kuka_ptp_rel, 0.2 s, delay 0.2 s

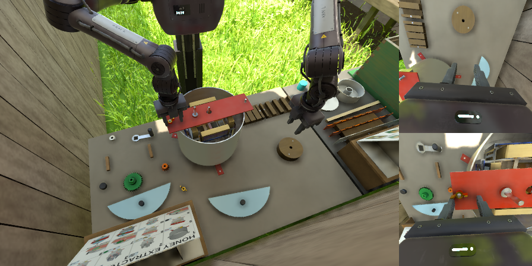R joints 105 30 -118 101 -68 8 -32, 474 -127 283, 0 0 -100, -20 98 0, 51. L joints 108 33 -129 65 -70 25 41, 603 315 325, 0 0 -100, 99 16 0, 39. Torso joints 813. Base. Camera 957 -88 945, -52 7 -85, 16 99 -1

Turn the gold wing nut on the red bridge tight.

R: PTP_REL {A1 0.21, A2 0.75, A3 0.05, A4 1.24, A5 -0.13, A6 -0.36, A7 0.41}
L: PTP_REL {A1 0.08, A2 0.13, A3 0.04, A4 0.22, A5 -0.01, A6 -0.10, A7 0.07}
